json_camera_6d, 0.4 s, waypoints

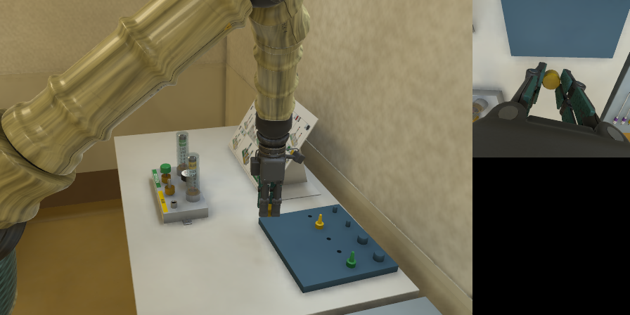R 81 120 1113, -2 89 45, 5 45 -89, 29. Base. Camera 743, 3 -89 -45
{"arm": {"position": [0.081, 0.120, 1.113], "rotation": [0.999, -0.006, 0.053, 0.051, 0.451, -0.891], "gripper": 0.029}, "base": [0.000, 0.000, 0.000]}

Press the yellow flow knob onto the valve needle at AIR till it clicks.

{"arm": {"position": [-0.033, 0.036, 1.166], "rotation": [0.998, -0.002, 0.056, 0.050, 0.453, -0.890], "gripper": 0.021}, "base": [0.000, 0.000, 0.000]}
